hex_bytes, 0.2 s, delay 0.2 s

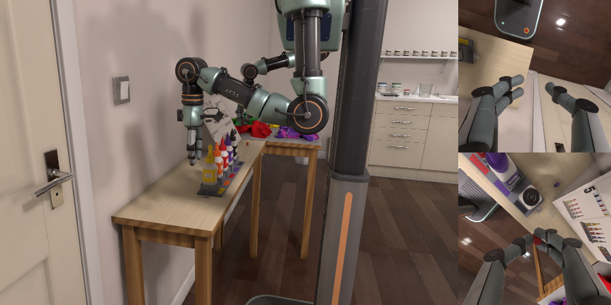R 76 308 1561, -7 100 7, -58 -9 81, 2, tips 0 -11 146, 12 8 147, -12 10 147. L -94 279 891, 0 100 0, -2 0 -100, 34, tips 0 26 145, 12 -25 146, -12 -25 146. Base. Camera 513, 1 28 96, 100 -2 0

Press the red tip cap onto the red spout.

9DF6D9799800800800FFF800800800800800800800800800801804800800800800BA4800800800800800800800800800800800800
